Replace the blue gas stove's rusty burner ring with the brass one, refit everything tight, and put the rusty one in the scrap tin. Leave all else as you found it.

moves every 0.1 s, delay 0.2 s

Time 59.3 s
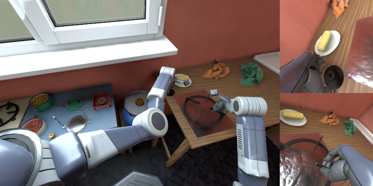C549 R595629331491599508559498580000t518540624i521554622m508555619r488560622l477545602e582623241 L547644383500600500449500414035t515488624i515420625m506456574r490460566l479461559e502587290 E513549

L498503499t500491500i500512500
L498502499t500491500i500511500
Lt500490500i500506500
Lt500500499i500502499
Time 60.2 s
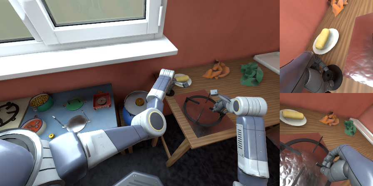C549 R595629331491599508559498580000t518540624i521554622m508555619r488560622l477545602e582623241 L547646383500600500449500414014t515475624i516436625m506456572r490460564l479461557e502587290 E513549

L487489495500486500500m500500497l500500498
L483496495500483500500t502483495m500500497r500500497l500500498
L482499495500482500500
L481499495500482500500m500500497r500499497l500499498
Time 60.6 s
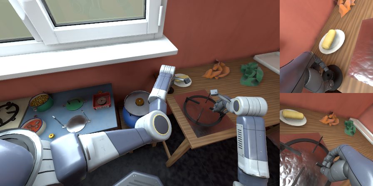C549 R595629331491599508559498580000t518540624i521554622m508555619r488560622l477545602e582623241 L542639382500600500462500407014t515475624i516436625m506456568r490460561l479460555e505588284 E513549

L481499495500482500500
L481499495500482500500m500500497r500499498l500499498
L482499495500483500500
L481500494500483501500
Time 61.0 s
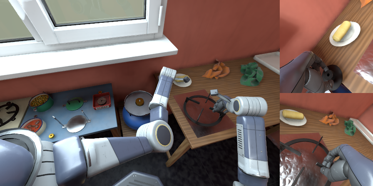C549 R595629331491599508559498580000t518540624i521554622m508555619r488560622l477545602e582623241 L535639381500600500489500401013t515475624i516436625m506456565r490459558l478459552e506591280 E513549

L481499494500482501500m500499499r500499499l500499499e501501496
L481499495500482500500e501499498
L481499495500482500500
L481500495500482500500r500499499
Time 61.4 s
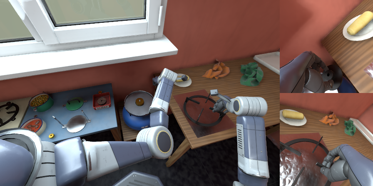C549 R595629331491599508559498580000t518540624i521554622m508555619r488560622l477545602e582623241 L526639378500600500520500402014t515475624i516436625m506455563r490458557l478458551e506593277 E513549

L482500495500483500500
L481499495500483500500
L481499495500482500500
L481499495500482500500
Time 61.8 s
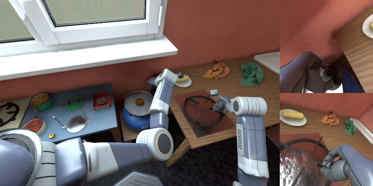C549 R595629331491599508559498580000t518540624i521554622m508555619r488560622l477545602e582623241 L519640377500600500542500409014t515475624i516436625m506455563r490457556l478458551e505594277 E513549

L481499495500483500500
L482499494499483500500
L482499494499482500500
L482499495500482500500e500494508
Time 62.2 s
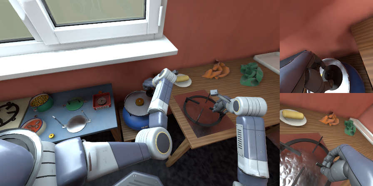C549 R595629331491599508559498580000t518540624i521554622m508555619r488560622l477545602e582623241 L510640375500600500568500426014t515475624i516436625m506455563r490457556l478458551e505594279 E513549

L481500495500482500500e500493508
L481500495500483500500
L481499495500483500500
L482500495500482500500
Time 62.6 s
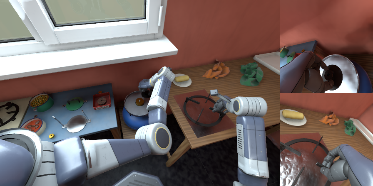C549 R595629331491599508559498580000t518540624i521554622m508555619r488560622l477545602e582623241 L503640373500600500584500445014t515475624i516436625m506455563r490457556l478458551e504592281 E513549

L484503495500483500500
L487511496499487500500
L489519496499492500500
L493522497500496500500
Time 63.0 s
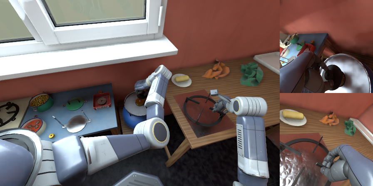C549 R595629331491599508559498580000t518540624i521554622m508555619r488560622l477545602e582623241 L496641371500600500595500468014t515475624i516436625m506455563r490457556l478458551e502592286 E513549

L497520499
L499512499
hold
hold
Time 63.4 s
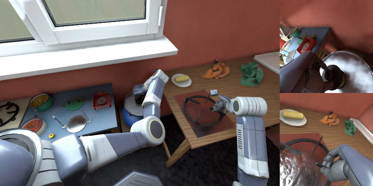C549 R595629331491599508559498580000t518540624i521554622m508555619r488560622l477545602e582623241 L494651371500600500596500474014t515475624i516436625m506455563r490457556l478458551e500594287 E513549

hold
hold
L498500499
L497502498
L498503498
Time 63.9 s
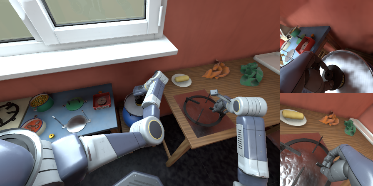C549 R595629331491599508559498580000t518540624i521554622m508555619r488560622l477545602e582623241 L494651371500600500596500473014t515475624i516436625m506455563r490457556l478458551e500594286 E513549

L499504499
L499504499
L498504499
L499504499
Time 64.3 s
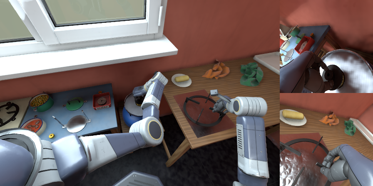C549 R595629331491599508559498580000t518540624i521554622m508555619r488560622l477545602e582623241 L494653370500600500596500473014t515475624i516436625m506455563r490457556l478458551e500595286 E513549

L499504499
hold
hold
hold
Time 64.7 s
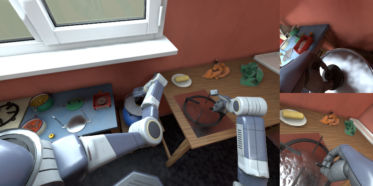C549 R595629331491599508559498580000t518540624i521554622m508555619r488560622l477545602e582623241 L494655371500600500596500473014t515475624i516436625m506455563r490457556l478458551e499596287 E513549

L500500500500503500500
L500500500500516500500t501484496e504508485
L500500499500532499500
L500500499500543499500
L500501499500549500500
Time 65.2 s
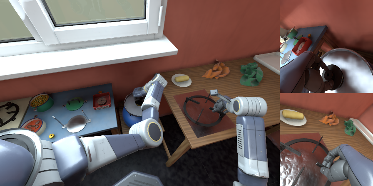C549 R595629331491599508559498580000t518540624i521554622m508555619r488560622l477545602e582623241 L494655371500600500591500457014t515474624i515436625m506455563r490457556l478458551e500600280 E513549

L500500499500550500500e487526473
L500500498500548500500
L500500498501547500500t500486496
L500500498500548499500
